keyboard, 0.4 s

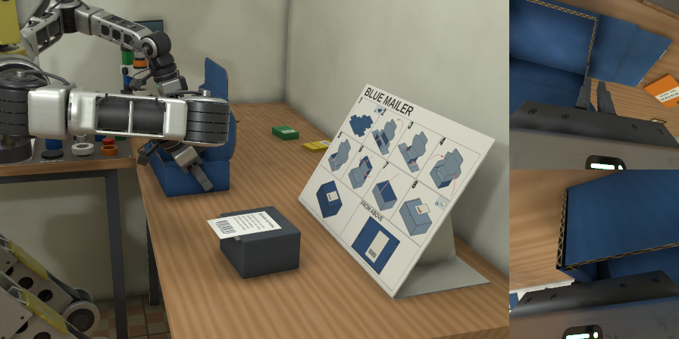R -103 503 1248, 50 85 18, -32 -1 95, 9. L -189 421 1477, 26 96 3, -32 5 95, 12. Base. Camera 527, 1 35 94, 100 -2 0

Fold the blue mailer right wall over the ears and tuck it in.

R> d26 r8 s76 i8 j2 x9 L> a6 r8 w35 k14 e2 j5 x12
